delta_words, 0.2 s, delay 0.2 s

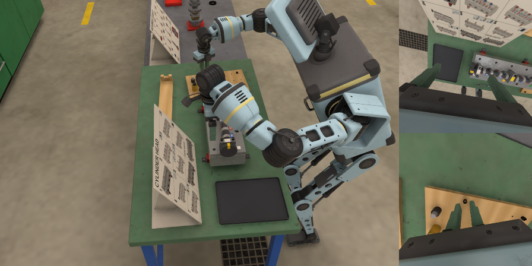R -16 1167 1599, 0 100 1, 83 0 56, 20. L 9 891 889, 0 100 0, -7 0 100, 110. Base. Camera 1229, -3 72 69, 100 4 0

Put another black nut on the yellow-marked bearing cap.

R down 20 cw 1 L right 0 B500500500
